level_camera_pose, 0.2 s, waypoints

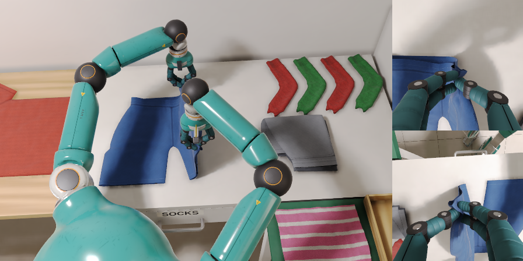R -22 1201 845, 0 100 0, -100 0 -5, 0, tips 0 -5 142, 12 7 144, -12 8 145. L -75 1270 1157, 4 100 1, 100 -4 4, 0, tips 0 4 142, 12 -7 144, -12 -8 145. Base. Camera 1377, -2 80 60, 100 2 0
R495800461500600500400500495000t500500500i500500500m500500500 L481818539504600501600496504000t500500500i500500500m500500500 B500500500

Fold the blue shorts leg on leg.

R489798461500600500400500496001t500515492i500488494m500485493 L478816539506600501600494504000t500486492i500512494m500513494
